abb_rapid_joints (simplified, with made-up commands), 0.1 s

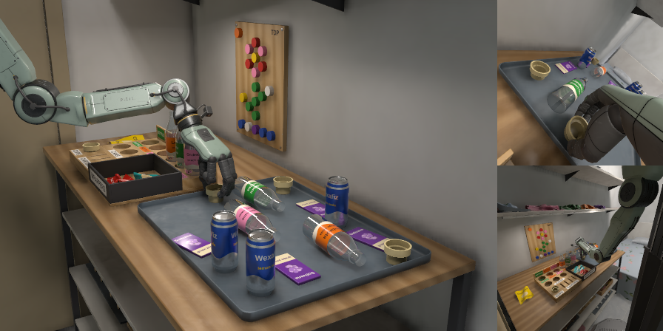R joints 57 22 76 -30 -76 57, 342 -566 41, 0 0 -100, -37 -93 0, 45, tips 19 23 148, 31 87 150, 8 88 150, -13 48 77. Torso joints 693. Base. Camera -825 -1163 523, 87 38 -31, 40 -92 0
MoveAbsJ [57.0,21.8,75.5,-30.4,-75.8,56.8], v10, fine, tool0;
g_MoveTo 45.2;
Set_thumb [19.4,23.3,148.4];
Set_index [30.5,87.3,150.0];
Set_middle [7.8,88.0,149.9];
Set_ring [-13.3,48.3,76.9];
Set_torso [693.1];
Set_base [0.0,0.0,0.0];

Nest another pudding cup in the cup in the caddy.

MoveAbsJ [57.0,21.8,76.8,-30.2,-76.8,56.2], v60, fine, tool0;
g_MoveTo 29.4;
Set_thumb [20.3,33.7,147.6];
Set_index [30.5,80.7,149.0];
Set_middle [7.8,82.5,148.8];
Set_ring [-13.3,48.3,73.5];
